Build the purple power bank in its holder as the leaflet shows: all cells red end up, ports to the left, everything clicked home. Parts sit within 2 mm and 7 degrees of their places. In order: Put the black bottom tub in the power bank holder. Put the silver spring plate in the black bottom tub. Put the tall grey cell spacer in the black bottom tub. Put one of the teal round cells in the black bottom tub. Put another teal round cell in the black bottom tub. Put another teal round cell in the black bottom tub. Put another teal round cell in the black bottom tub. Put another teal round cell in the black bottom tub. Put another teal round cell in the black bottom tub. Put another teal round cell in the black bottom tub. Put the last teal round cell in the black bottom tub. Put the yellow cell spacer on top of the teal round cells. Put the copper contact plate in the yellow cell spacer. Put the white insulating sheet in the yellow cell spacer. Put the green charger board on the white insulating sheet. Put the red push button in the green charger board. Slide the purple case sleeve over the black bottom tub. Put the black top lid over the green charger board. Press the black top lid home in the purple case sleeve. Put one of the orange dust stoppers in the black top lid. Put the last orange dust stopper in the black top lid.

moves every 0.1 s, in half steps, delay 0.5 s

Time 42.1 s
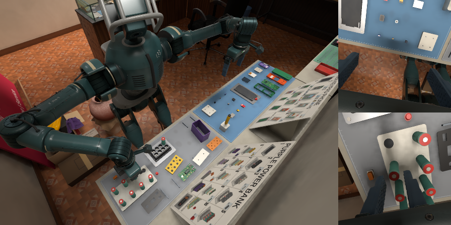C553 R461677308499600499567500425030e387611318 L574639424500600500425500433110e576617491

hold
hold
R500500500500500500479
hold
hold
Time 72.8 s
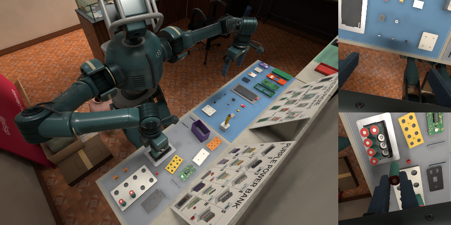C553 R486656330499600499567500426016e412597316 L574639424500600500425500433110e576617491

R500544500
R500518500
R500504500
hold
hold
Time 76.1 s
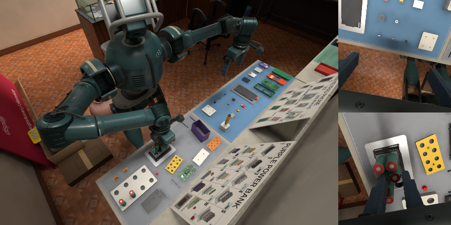C553 R491672339500600499567500426024e421600314 L574639424500600500425500433110e576616491

R446510406e438522505
R444514405e444520508
R443516407e450520508
R444518409
R449518414
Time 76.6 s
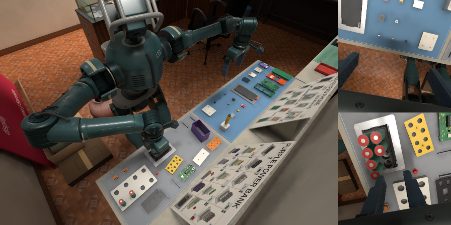C553 R481670321500600500567500426029e406605314 L574639424500600500425500433110e576616492

R460516432
R473514453
R486510476
R495508491
hold
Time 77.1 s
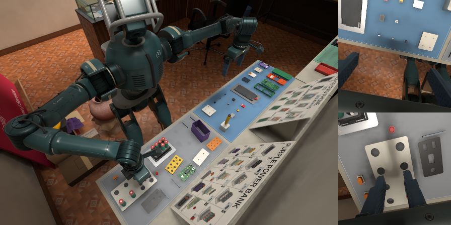C553 R467674299500600500567501426029e393611316 L574639424500600500425500433110e576617491

hold
hold
R502508501
R502516501499502502500
R501518503
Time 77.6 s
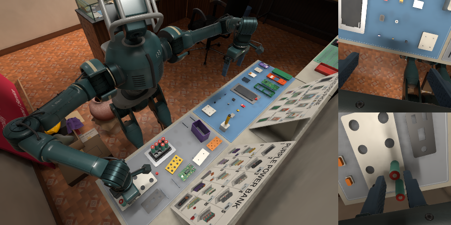C553 R462677290499600500567501426029e392613316 L574639424500600500425500433110e576617491

R502512501
hold
hold
R500500500500500500479
hold
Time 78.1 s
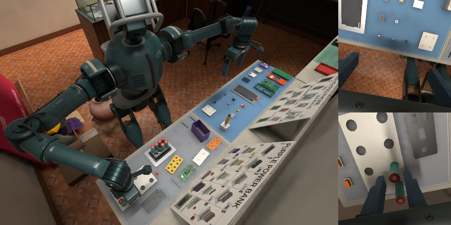C553 R462680290498600500566501425029e392613316 L574639424500600500425500433110e576617491

hold
hold
hold
hold
R500476500
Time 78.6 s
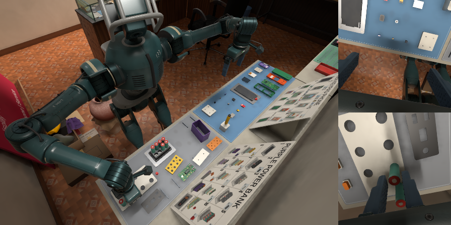C553 R462680290498600500566501425018e392613315 L574639424500600500425500433110e576617491

R501452503
R508440517
R517438536
R532442556e514468502
R542448573e523464502
R546456582e529468500
R547464587e536470498
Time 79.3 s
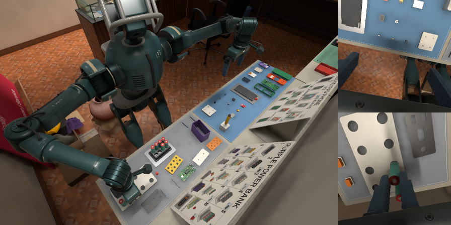C553 R463672291499600500566501425016e392611316 L574639424500600500425500433110e576617491

R548472587e542468499
R549480590e548468500
R549488590e555470500
R547500585e556474501
R537518565
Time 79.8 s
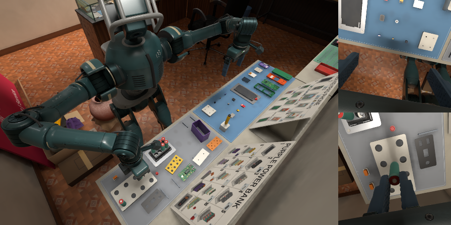C553 R472659309498600499566500425016e399603316 L574639424500600500425500433110e576616491

R523534541
R511554520
R502562505
R500544500
R501518498
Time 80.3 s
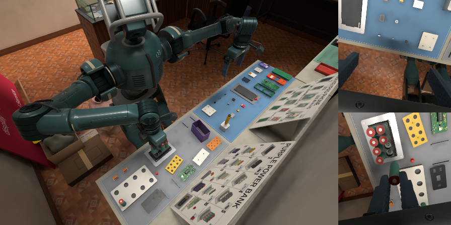C553 R486657333498600499566500425016e413595316 L574639424500600500425500433110e576617491

R500504500
hold
R500500500
hold
hold
